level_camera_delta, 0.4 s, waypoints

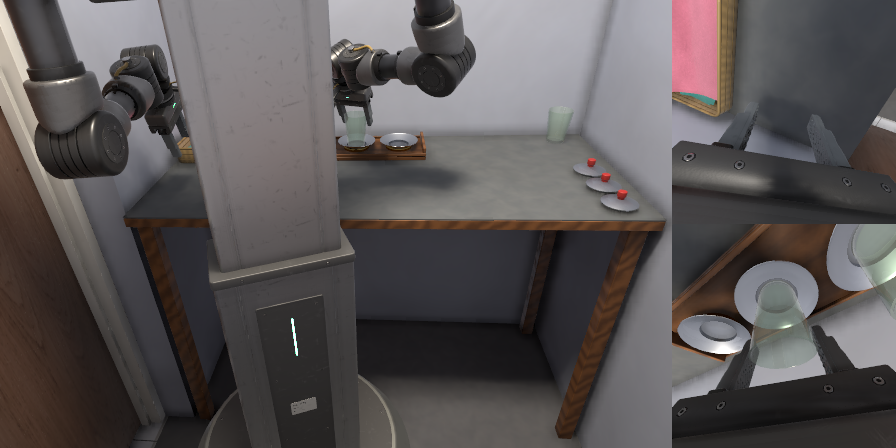R 40 417 1246, 20 88 42, -90 0 43, 66. L -394 379 1026, 3 94 34, -9 34 -94, 61. Base. Camera 511, -3 52 85, 100 5 0

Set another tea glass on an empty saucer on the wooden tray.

R500506500501500499496 L500500500 B500500500
